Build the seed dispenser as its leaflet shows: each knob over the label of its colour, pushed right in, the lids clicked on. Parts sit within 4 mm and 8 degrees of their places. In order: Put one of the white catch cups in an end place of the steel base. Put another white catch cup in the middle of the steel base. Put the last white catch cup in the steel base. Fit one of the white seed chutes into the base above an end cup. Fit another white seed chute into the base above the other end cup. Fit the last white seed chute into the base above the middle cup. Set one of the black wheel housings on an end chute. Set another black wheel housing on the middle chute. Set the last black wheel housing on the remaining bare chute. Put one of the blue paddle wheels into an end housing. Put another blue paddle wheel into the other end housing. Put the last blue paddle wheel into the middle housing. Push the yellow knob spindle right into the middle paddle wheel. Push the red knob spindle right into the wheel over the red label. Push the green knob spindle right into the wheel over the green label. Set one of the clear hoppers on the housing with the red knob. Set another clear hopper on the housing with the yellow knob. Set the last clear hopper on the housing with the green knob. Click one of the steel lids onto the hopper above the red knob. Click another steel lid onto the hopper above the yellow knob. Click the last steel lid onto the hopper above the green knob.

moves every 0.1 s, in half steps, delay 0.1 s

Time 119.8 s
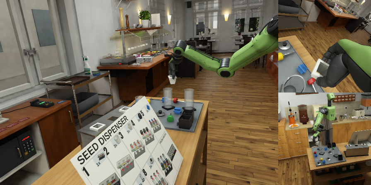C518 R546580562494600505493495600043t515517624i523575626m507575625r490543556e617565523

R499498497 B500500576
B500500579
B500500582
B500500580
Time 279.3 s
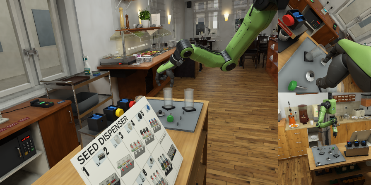C518 R532575501506596529407495537032t515514624i515579626m507543574r490540566e615551511

R521500503514478493500
R511500501508488497500
hold
hold
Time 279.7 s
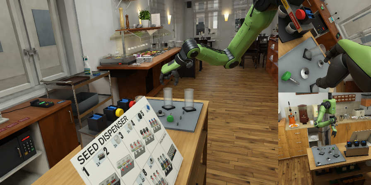C518 R535574502505592538403495524032t515514624i515579626m507543574r490540566e618550514

R500502500500500500500
R500508500e498508499
R500522500e498522499
R500536500e498538499
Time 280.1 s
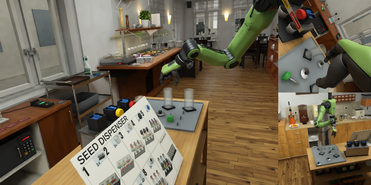C518 R535575502505592538403495523032t515514624i515579626m507543574r490540566e619550514

R500550500e501546498
R500558500e503550497
R499556497e503550497
R499550497e501548498
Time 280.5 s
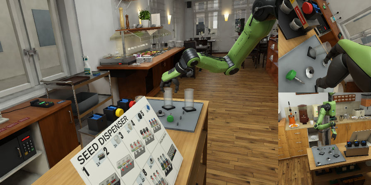C518 R535588502505593538403496523032t515514624i515579626m507543574r490540566e619561514

R499544497e498546499
R501542498e498546499
R501546498e500546500
R500546500e498546499
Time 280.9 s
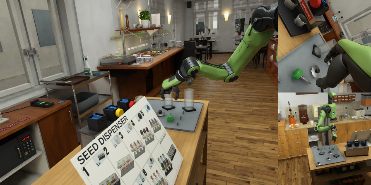C518 R535596502505593538403496523032t515514624i515579626m507543574r490540566e619569514

R500538500e496546500
R498522499e494532499
hold
hold
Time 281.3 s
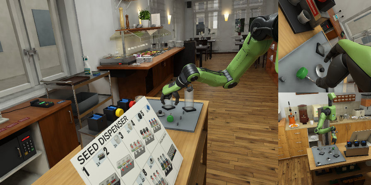C518 R535603502505592538403495524032t515514624i515579626m507543574r490540566e618578514

R503500499
hold
hold
R497522501498500499500t500499500i500501500
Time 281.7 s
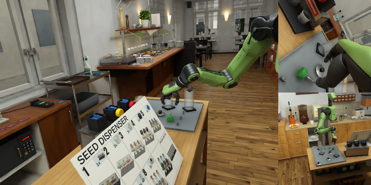C518 R535602502505592538403495524032t515514624i515579626m507543574r490540566e619578514

R497544501496498498500
R499566502493496497500
R500574500492496498500
R502572501492498498500
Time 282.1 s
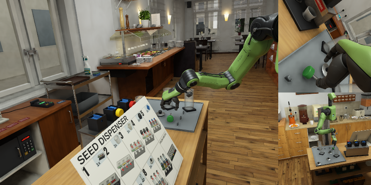C518 R535615502506594534402498522033t514513624i515580626m507543574r490540566e622580512

R502558501495498498500
R503544499496498498500
R501530498496498498500
R500516500
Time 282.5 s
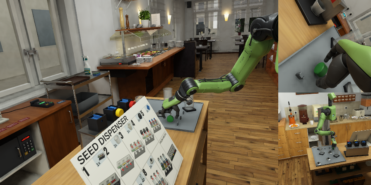C518 R535624502507595531402500521033t514513624i515580626m507543574r490540566e625582510

hold
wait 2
Rt500505500i500495500
hold
Rt500505500i500495500
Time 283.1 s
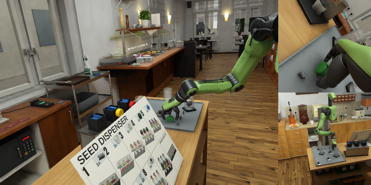C518 R535625502507595531402500520032t515514624i515579626m507543574r490540566e625582509

Rt500504500i500494500
Rt500504500i500494500
Rt500504500i500494500
Rt500504500i500493500
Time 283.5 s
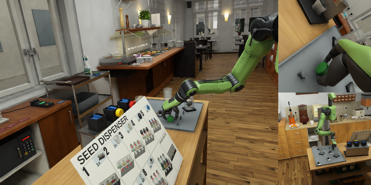C518 R535625502507595531402500520022t515520624i515572626m507543574r490540566e625582509

Rt501500500i500497500
Rt501505499i501494498m500500499
Rt501509498i502490497m500500497r500500497
Rt501513498i502488497
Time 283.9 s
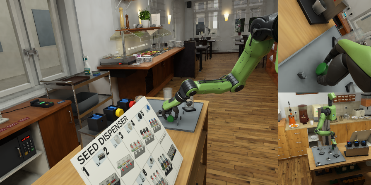C518 R535625502507595531402500520020t515521624i515569626m507543573r490540566e625582509

Rm500500497
R500492500502500501500t500512498m500500497r500500497
R501478498m500500497
R501454498504502502500m500500497r500500497
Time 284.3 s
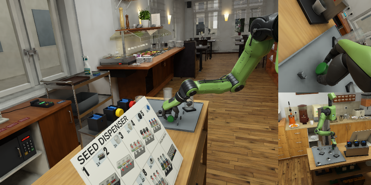C518 R535625502507595531402500520019t515522624i516569625m507543570r490540562e625582509

R499430497507504503500
R495420496507502503500m500500497r500501497
R489424491508500502500
R478432481506498496500m500500497r500501498
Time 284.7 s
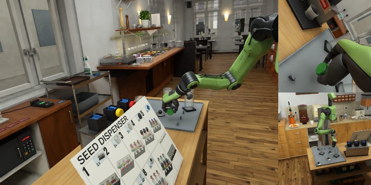C518 R535610501505593535402497522019t515522624i516569625m507543566r490541558e620580512

R466444469503494493500
R449452453500488487500t501512497m500501498r500501498
R434452437498480481500
R422450420497470479500
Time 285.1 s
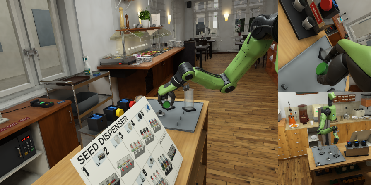C518 R528600496508593537402502518019t515522624i516569625m507544564r490542557e609582504

R417448413496462476500
R418446410497456477500
R422444407497450477500
R426446402499446478500
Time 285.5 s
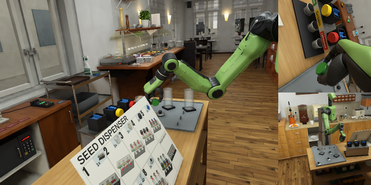C518 R512589479514592538402518492019t515522624i516569626m507544563r490542556e586579482

R431448396499442482500
R438456390501440487500
R448468384500440491500
R457476383501444494500
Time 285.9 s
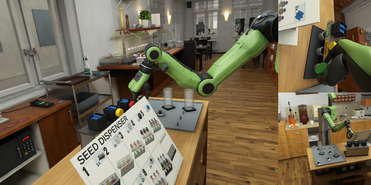C518 R495578455509590543419532450019t515522624i516569626m507544563r490542556e566564458

R465482389499450497500
R473484406500458500500t502511498i501488497m500501500r500501500
R481488427502468501500
R488492455501478503500
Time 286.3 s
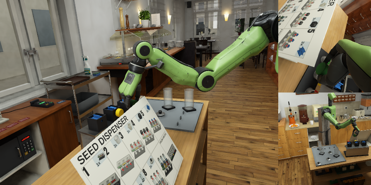C518 R488574434496589545442535427020t515522624i515569625m507545563r490543555e562555446

R495498478
R501500494500498500500
hold
hold
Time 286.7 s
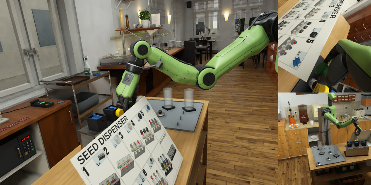C518 R486574430493589545447535423020t516522624i515569625m507545563r490543556e562554444

B503500505
B511500519
B519501534
R494504495 B523501540
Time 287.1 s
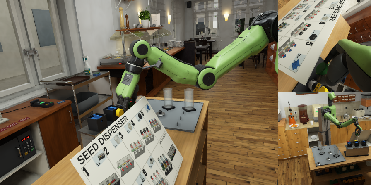C518 R485573424491589544449534421020t516522624i515569625m507545563r490543556e557554438

Rt500511498 B520501531
B511500515
R506494507
hold
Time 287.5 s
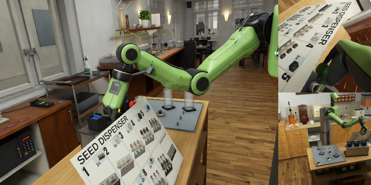C518 R476575407488589544456535417020t516522624i515569625m507545563r490543556e551554430

hold
hold
hold
hold
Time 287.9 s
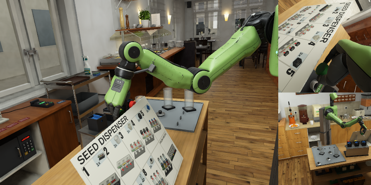C518 R478574409488589544455535418020t515522624i515569625m507545563r490543556e551554431

hold
hold
hold
hold
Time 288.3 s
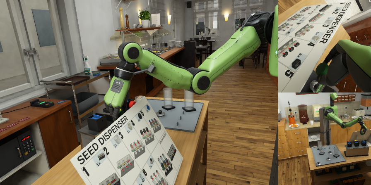C518 R478574409488589544455535417020t515522624i515569625m507545563r490543556e551554431

R483494494501502498500
R470488493501504498500
R465488495501506498500t499511498
R471500500501504498500
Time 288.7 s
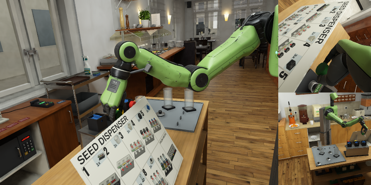C518 R475572408489589544455535418020t515522624i515569625m507545563r490543556e549550430

R483518512503504499500
R498538528
R509556542504504502500
R517564550505502502500
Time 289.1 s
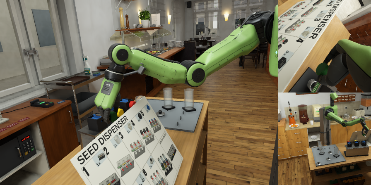C518 R471577411492589546452537420020t514522624i515569625m507545563r490543556e548550433

R519560546505502502500
R516548536
R510526518502500501500
R504508506502500501500
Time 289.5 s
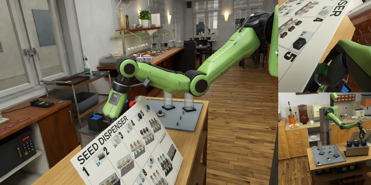C518 R475588419491587548451538422020t514522624i515569625m507545563r490543556e552559437

hold
hold
R496500505500504500500
R491500509499506502500
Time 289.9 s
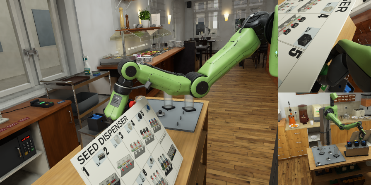C518 R475589420491587549450538422020t514522624i515569625m507545563r490543556e553560438

R490500508499506502500t502512498
R491500505
hold
hold
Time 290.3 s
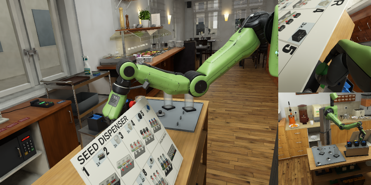C518 R473589422492587549448538424020t515522624i515569625m507545563r490543556e552559439

R500498500
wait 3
R497500501
R497500503
R494500504502498501500
R494500504
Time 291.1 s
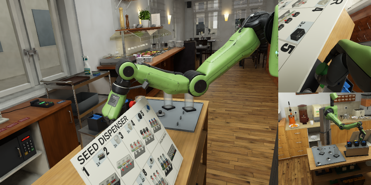C518 R472589422492587549448538424020t515522624i515569625m507545563r490543556e551558439

R494500504
R495500502
R495500502501500498500
R495500502
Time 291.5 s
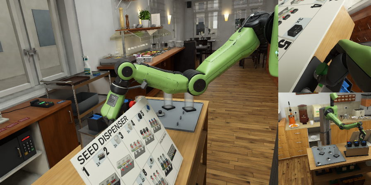C518 R471589423491587549448538424020t515522624i515569625m507545563r490543556e551557439

R497500503
hold
hold
hold
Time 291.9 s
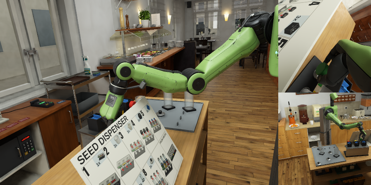C518 R470589423492586550449539424020t515522624i515569625m507545563r490543556e550556439

R497498503
R491500505
R486500507503500499500
R485500509
R488498508
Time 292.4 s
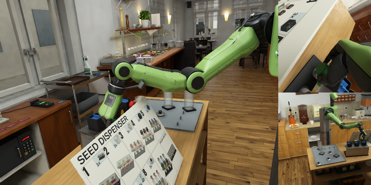C518 R469589424492586550449540424020t515522624i515569625m507545563r490543556e549555439

R489500506
R489500506
R488500508501500498500
R488498508
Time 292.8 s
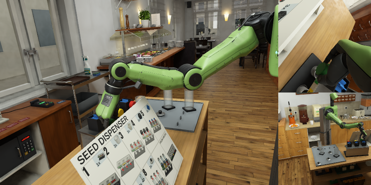C518 R466589426493586551449541424020t515522624i515569625m507545563r490543556e547552440

R489500506
R491500505500500500500
R490498507
R490498507
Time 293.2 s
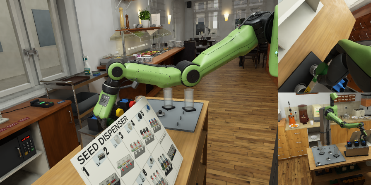C518 R464589427494585552449542425020t515522624i515569625m507545563r490543556e545548440

R490500507500498500500
R490500507
R490500507500500500500
R491500505
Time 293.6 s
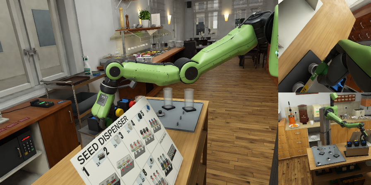C518 R462589428493585552449542425020t515522624i515569625m507545563r490543556e544545441

R491498505500500500500
R491498505
R493500506
R494500504
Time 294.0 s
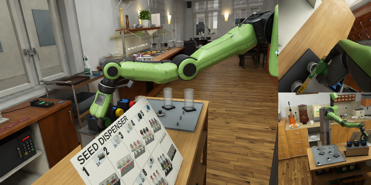C518 R460589430493585553449542425020t515522624i515569625m507545563r490543556e542542441

R494500504500500500500
hold
hold
hold
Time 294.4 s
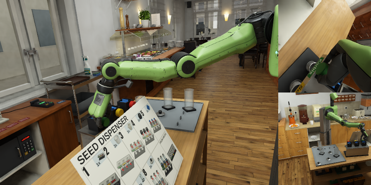C518 R459589431494585553449543425020t515522624i515569625m507545563r490543556e541539441

Rt500506499i501494499
Rt500501500i500499500
Rt500499500i500502500
Rt500497500i500503500
Rt500496500i500503500
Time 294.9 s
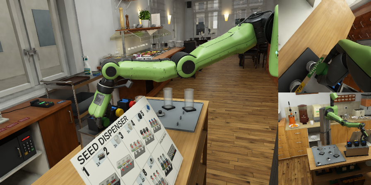C518 R459589431494585553449543425022t515521624i515570626m507545563r490543556e541540441

Rt500493500i500508500m500499503r500499502
Rt500495500m500499506r500499505
Rr500499505
Rm499500506r500499505
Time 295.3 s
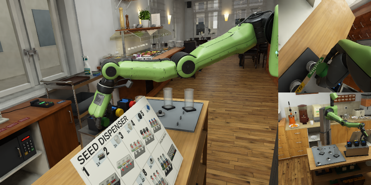C518 R459589431494585553449543425032t515514624i515578626m507544567r490542559e541540441

Rm499499505r500499505
R500494496m500499505r500499504
R500484491r500499503
R501468483498498499500
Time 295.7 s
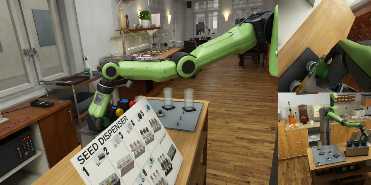C518 R459589430494585553449543425032t515514624i515579626m506543573r490541564e541539441

R503456475
R504446473496500498500
R504444482
R506448496496508498500
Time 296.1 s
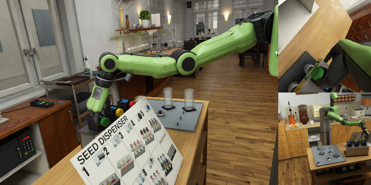C518 R459581426494586551450542424032t515514624i515579626m506543574r490540566e541536439

R510464511496516498500
R514476526496524500500
R523486537494532499500
R532494550493540501500
